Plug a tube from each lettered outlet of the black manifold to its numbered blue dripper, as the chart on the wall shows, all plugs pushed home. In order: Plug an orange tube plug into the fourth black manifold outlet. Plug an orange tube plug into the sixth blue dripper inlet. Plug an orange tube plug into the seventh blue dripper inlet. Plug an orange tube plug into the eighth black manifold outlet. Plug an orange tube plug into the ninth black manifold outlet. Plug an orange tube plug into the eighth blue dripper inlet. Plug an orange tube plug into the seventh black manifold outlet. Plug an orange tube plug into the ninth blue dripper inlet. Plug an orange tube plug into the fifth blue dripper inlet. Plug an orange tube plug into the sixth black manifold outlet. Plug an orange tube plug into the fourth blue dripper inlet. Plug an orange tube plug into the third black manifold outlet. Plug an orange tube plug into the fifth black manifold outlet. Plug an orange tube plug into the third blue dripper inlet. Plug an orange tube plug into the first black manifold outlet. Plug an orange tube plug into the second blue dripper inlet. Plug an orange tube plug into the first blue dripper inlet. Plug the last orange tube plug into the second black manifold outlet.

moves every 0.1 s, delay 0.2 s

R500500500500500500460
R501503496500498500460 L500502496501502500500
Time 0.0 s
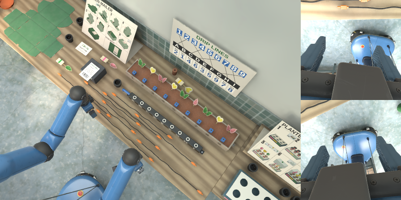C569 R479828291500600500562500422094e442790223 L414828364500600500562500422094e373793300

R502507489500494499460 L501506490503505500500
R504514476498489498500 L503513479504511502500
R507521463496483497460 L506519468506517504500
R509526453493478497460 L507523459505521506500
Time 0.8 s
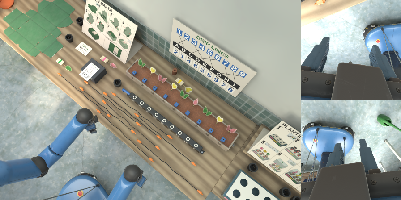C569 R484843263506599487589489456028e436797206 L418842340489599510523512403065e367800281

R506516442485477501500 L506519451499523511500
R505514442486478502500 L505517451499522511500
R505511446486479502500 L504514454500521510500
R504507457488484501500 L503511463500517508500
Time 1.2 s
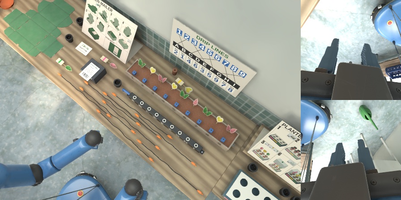C569 R486850241511595471598485488028e431800198 L420850321478596515489513401046e364801274

R502504471491490501500 L503507475499512505500
R501502485495494501500 L502504488499506502500
R501501495
L500501500
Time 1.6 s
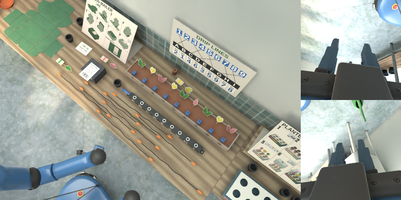C569 R488853224516590459599488512028e425801189 L422854307472594521465511407046e362801271

hold
hold
B501500500
B504499502
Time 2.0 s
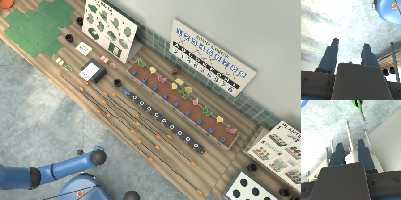C569 R488853224516590459599488512028e425801189 L422854307473594521465511407046e361801271

B509497503
L501500501 B513496505
B517495506
B521494508
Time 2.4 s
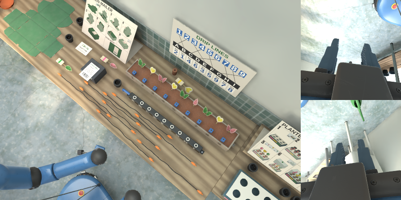C569 R490853226516590459598488513028e428801190 L424854308473594521466511406046e364801272

B525493509
B528492510
B531491511
B533491512
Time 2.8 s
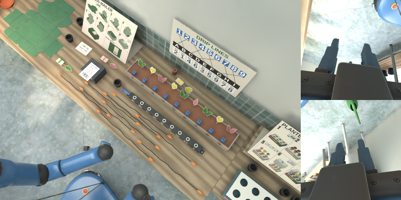C569 R501853234517590460598488516028e439801196 L432854314472594520469511406046e373801276

B535491513
B537490514
B539489514
B540489514
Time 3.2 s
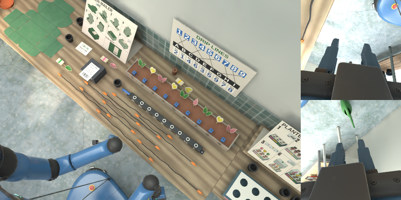C569 R513853244519590460597488519028e450801203 L441854322471594519472511405046e382801281

B540489514
B539489514
B538490514
B537490514
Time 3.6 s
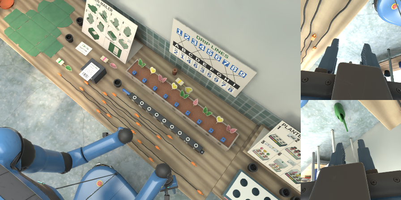C569 R528853257520590461597488523028e467801214 L453854332470594518476511403046e395801288

B536490513
B534490512
R500500500 B531491511
B528492511
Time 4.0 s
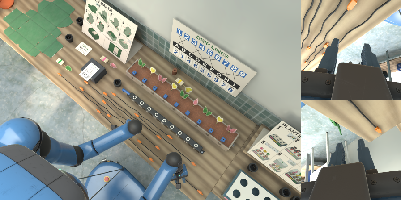C569 R541853270522590462595488527028e483801225 L463854342470594516480511403046e408801296

L499499499500501500500 B525493509
B522494508
L499500499500500500500 B518495507
L499500500 B514497505
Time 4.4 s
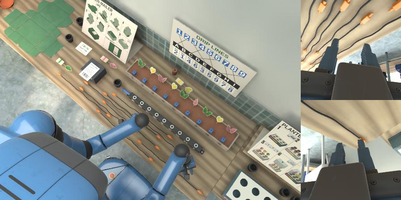C569 R552853282523590462595488530028e497801235 L472854350469594515483510402046e419801304

B510498503
B505498502
L499499499
hold
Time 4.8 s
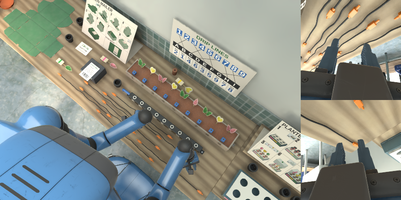C569 R556853286524590463594488532028e501801238 L474854354469594515484510402046e423801306

hold
hold
hold
hold
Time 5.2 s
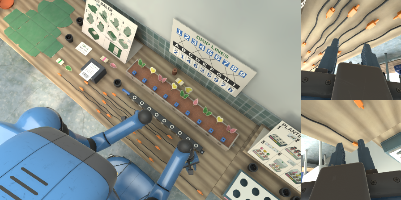C569 R555853285524590463594488532028e501801238 L474854353469594515484510402046e423801306

hold
hold
hold
R503500493499497500500 L502500494500503501500
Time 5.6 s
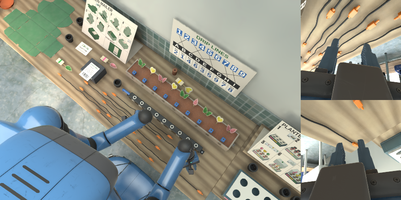C569 R556853285524590463594488532028e501801238 L474854353469594515484510402046e423801306

R507501485497494499500 L505502487500507501500
R512502474495489499500 L510504477500511502500
R517503464493484499500 L514505468500516504500
R520508456491481499500 L516508461500520506500
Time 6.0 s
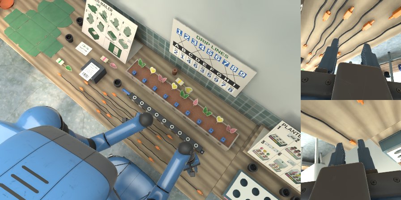C569 R559854279528588462591489541028e499802234 L477855348469593518474510404046e422801305

R521513455490479498500 L516511460499521507500
R518519461491480499500 L514516465499519507500
R514522471492482500500 L511520473499516508500
R509520482494486500500 L507518483498511507500
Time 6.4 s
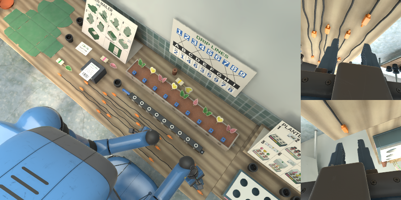C569 R567859260540582460574496567028e491801225 L483860331466590528446506416046e424801303

R505515491497491499500 L504513492498507504500
R502508497499496499500 L501507497499503502500
L500502499
hold
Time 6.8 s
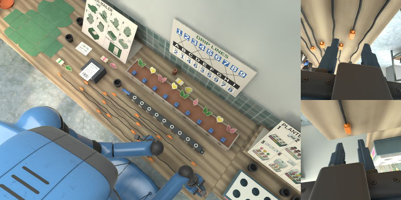C569 R570866255546580462564500577028e488801223 L485866326463587531436500423046e428801303

hold
R499504501498500498490 L497504502502500502472
R498508502496500496500 L495508504503500504500
R498510502496501495500 L495510504504500504500
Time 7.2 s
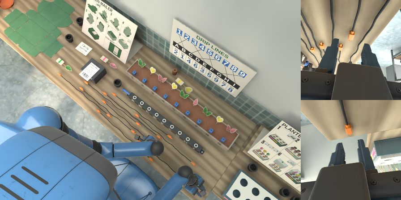C569 R570867255547579461564500577028e488801223 L485867326462587532436500423046e429800303

R499509501496501496500 L496510503504500504500
R499509501496500496500 L498510502504500505500
R499509501497500496500 L499510501503500504500
R500508500498500497500 L500508500502500502500
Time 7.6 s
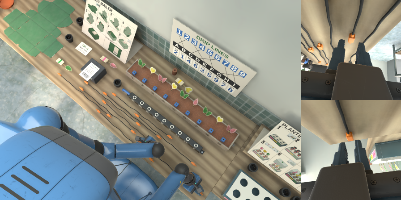C569 R569870256552573456565500576018e490801224 L483871328456582536436500423018e431800303

R500506500 L500506500
R500503500 L500503500
hold
R500500500 L500500500
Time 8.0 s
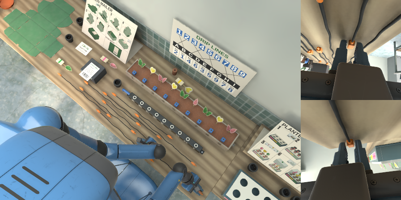C569 R569874256554570454565500576018e492801225 L483874328454580538436500423018e435799302

R500500500500500500482 L500500500500500500482
L500500500
hold
hold
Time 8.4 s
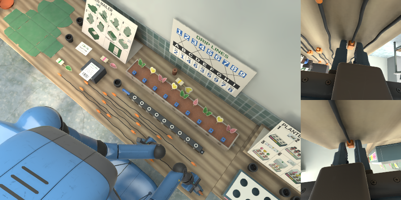C569 R569874256554570454565500576018e492801225 L483874328454580538436500423018e435799302

hold
hold
hold
hold
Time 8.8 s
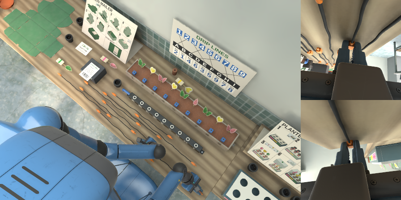C569 R569874256554570454565500576011e492801225 L483874328454580538436500423011e435799302

R500496501501500501500 L500496500
R500490502502500502500 L499490501501498498500
R502481507504501504500 L499481504501495494500
R504474513508502506500 L499472507502492489500
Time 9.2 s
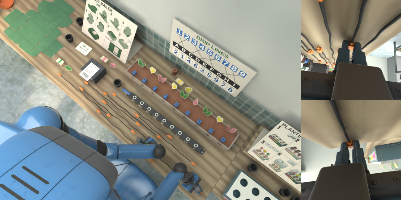C569 R569872256553572455565500576011e491801225 L483872328455580538437501422011e434800302

R506469520512502509500 L498467511503488484500
R507466526514502512500 L498464513504484481500
R507465530515503513500 L499463515505483480500
R507466532516503514500 L500464516505484479500
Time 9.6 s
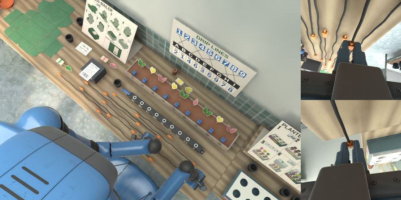C569 R571861263544583465567496575011e491801225 L482861332466587535450515414011e425801303

R507467534517502514500 L501466517504484479500
R506468537517502514500 L502468518504483479500
R504471540516503514500 L504470519504483478500
R502473543516503515500 L505473519505484478500
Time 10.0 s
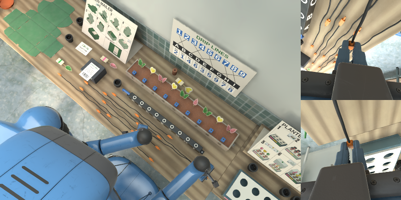C569 R574844280522597489571492570011e501801236 L483843340489593534485532407011e413802301

R501475546516502515500 L507477520505484479500
R499478549516502514500 L509481520505484479500
R497482553515502514500 L512486521506483479500
R494487556515502515500 L514492521506483479500
